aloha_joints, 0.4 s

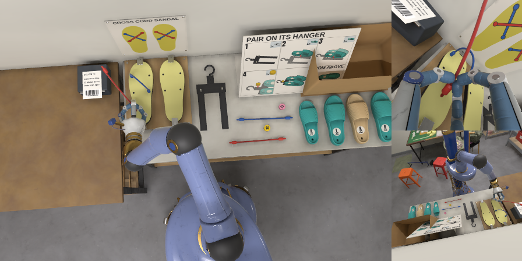R joints 4 64 37 114 36 -81 40, 637 128 867, 91 -23 -35, -14 -95 28, 3, tips 0 -12 133, 7 5 132, -7 5 132. Torso joints 538. Base. Camera 230 20 2160, 16 -6 -98, -37 -93 -1
[0.064, 1.113, 0.645, 1.988, 0.621, -1.411, 0.696, 0.02, 0.000, -0.012, 0.133, 0.007, 0.005, 0.132, -0.007, 0.005, 0.132, 0.538, 0.000, 0.000, 0.000]

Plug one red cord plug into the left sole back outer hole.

[-0.009, 1.260, 0.501, 1.697, 0.429, -1.360, 0.649, 0.00, 0.000, -0.007, 0.130, 0.004, 0.003, 0.130, -0.004, 0.002, 0.130, 0.538, 0.000, 0.000, 0.000]
